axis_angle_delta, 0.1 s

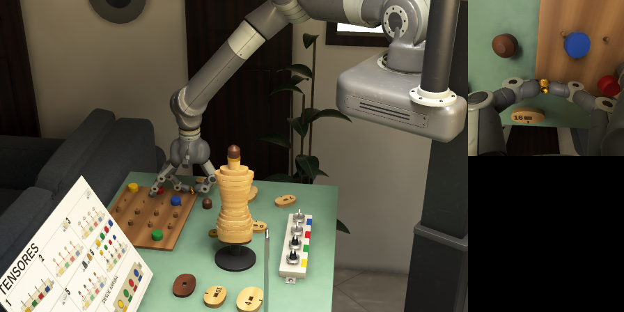R 636 119 20, 1 1 -100, 85 53 1, 10, tips 0 -20 158, 30 109 169, 0 14 160, -30 108 169. Base. Camera -520 1336 981, 56 -69 -45, -78 -63 -1

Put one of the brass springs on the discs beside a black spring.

position: -0.1 0.1 1.4; rotation: -0.48 0.88 0.04 0.5; gripper: 0.0; thumb: 0.0 0.2 -0.1; index: 0.0 -0.8 0.5; middle: 0.0 -0.5 -0.2; ring: 0.0 -0.8 0.5
base: 0.0 0.0 0.0
